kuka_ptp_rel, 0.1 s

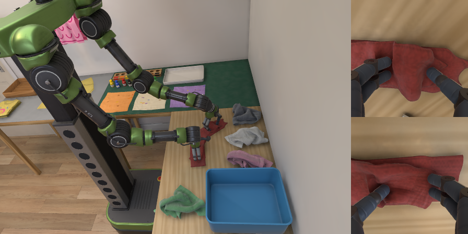R joints -12 13 67 40 -78 88, 517 -63 20, 0 -2 -100, 10 -99 2, 59, tips 0 -40 145, 12 36 147, -12 37 147. L joints -13 20 56 -36 -56 -114, 611 150 20, -2 -1 -100, 79 61 -2, 53, tips 0 35 145, 12 -36 147, -12 -35 147. Torso joints 758. Base. Camera 651 -893 1062, -18 73 -66, 98 9 -17

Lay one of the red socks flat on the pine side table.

R: PTP_REL {A1 0.26, A2 -0.07, A3 0.09, A4 -0.01, A5 -0.18, A6 -0.19}
R: GRIP(67.3)
R: SET_index({index_x 0.0, index_y 1.3, index_z 0.3})
L: PTP_REL {A1 0.18, A2 0.26, A3 -0.42, A4 -0.01, A5 0.23, A6 -0.06}
L: GRIP(66.9)
L: SET_thumb({thumb_x 0.0, thumb_y 2.7, thumb_z -0.1})
L: SET_index({index_x 0.0, index_y -1.8, index_z 0.0})
L: SET_middle({middle_x 0.0, middle_y -2.9, middle_z 0.0})
